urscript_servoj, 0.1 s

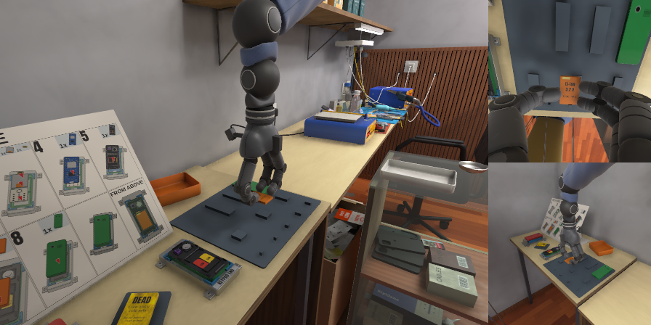R joints 98 18 -120 117 -63 -6 -97, 597 -7 845, 1 -1 -100, 22 -97 1, 26, tips 0 -25 159, 15 24 160, -15 24 160. Torso joints 742. Camera 208 387 1150, 69 -62 -37, -67 -74 -2
servoj([1.7106, 0.3135, -2.0863, 2.0360, -1.1040, -0.0984, -1.7002])
rq_move(211)
set_thumb([0.000, -0.025, 0.159])
set_index([0.015, 0.024, 0.160])
set_middle([-0.015, 0.024, 0.160])
set_torso([0.742])

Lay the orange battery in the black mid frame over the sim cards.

servoj([1.7014, 0.2236, -2.0645, 2.0077, -1.1087, -0.0865, -1.6330])
rq_move(236)
set_thumb([0.000, -0.022, 0.157])
set_index([0.015, 0.022, 0.160])
set_middle([-0.015, 0.021, 0.159])
